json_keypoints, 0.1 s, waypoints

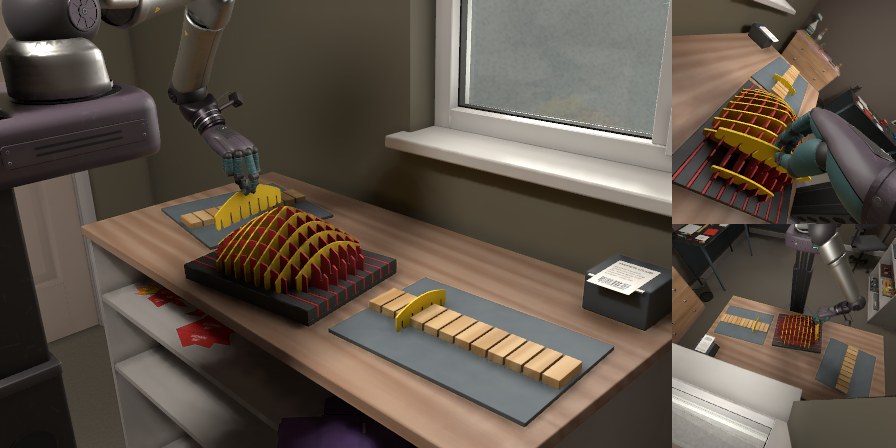R 481 233 172, 1 -13 -99, 14 -98 13, 0, tips 15 41 124, 24 53 125, 6 54 125, -10 42 56, -22 42 51. Base. Camera -290 -931 632, 61 70 -37, 74 -67 -4
{"arm": {"points": [480.1, 248.4, 291.0, 480.0, 242.9, 170.8, 482.7, 223.3, 173.3], "thumb": [14.5, 40.5, 123.9], "index": [24.0, 53.3, 125.3], "middle": [6.1, 54.2, 124.6], "ring": [-9.7, 42.2, 56.1], "little": [-22.0, 42.0, 51.1]}, "base": [0.0, 0.0, 0.000]}

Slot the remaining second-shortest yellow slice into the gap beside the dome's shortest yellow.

{"arm": {"points": [479.0, 248.7, 262.0, 479.8, 241.7, 141.8, 482.6, 222.1, 144.6], "thumb": [16.6, 54.0, 118.9], "index": [21.7, 46.5, 122.5], "middle": [5.7, 48.4, 121.6], "ring": [-9.9, 41.4, 57.0], "little": [-21.3, 40.9, 52.4]}, "base": [0.0, 1.0, 0.000]}
